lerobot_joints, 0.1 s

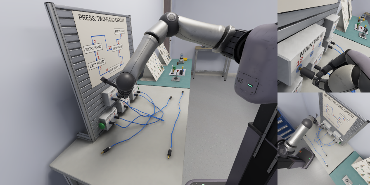R joints 115 12 35 84 88 81 5, 580 -180 173, 51 -19 -84, -34 -94 0, 0, tips 13 32 104, 14 45 105, 5 37 58, -8 34 52. Torso joints 824. Base. Camera 437 380 479, 6 -90 -44, -100 -3 -8
{"j1.pos": 114.6, "j2.pos": 11.9, "j3.pos": 34.9, "j4.pos": 84.1, "j5.pos": 87.7, "j6.pos": 80.6, "j7.pos": 5.1, "grip.pos": 0, "thumb_x.pos": 13.1, "thumb_y.pos": 32.0, "thumb_z.pos": 103.9, "index_x.pos": 13.7, "index_y.pos": 45.1, "index_z.pos": 104.6, "middle_x.pos": 5.3, "middle_y.pos": 36.9, "middle_z.pos": 57.7, "ring_x.pos": -8.4, "ring_y.pos": 34.0, "ring_z.pos": 52.0, "t1.pos": 824.0, "forward.pos": 0.0, "left.pos": 0.0, "turn_left.pos": 0.0}

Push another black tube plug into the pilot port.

{"j1.pos": 112.9, "j2.pos": 11.4, "j3.pos": 34.9, "j4.pos": 79.6, "j5.pos": 87.7, "j6.pos": 80.0, "j7.pos": 2.3, "grip.pos": 0, "thumb_x.pos": 14.0, "thumb_y.pos": 46.4, "thumb_z.pos": 98.1, "index_x.pos": 15.8, "index_y.pos": 32.0, "index_z.pos": 99.0, "middle_x.pos": 5.2, "middle_y.pos": 36.9, "middle_z.pos": 55.9, "ring_x.pos": -8.4, "ring_y.pos": 34.0, "ring_z.pos": 50.7, "t1.pos": 824.0, "forward.pos": 0.0, "left.pos": 0.0, "turn_left.pos": 0.0}
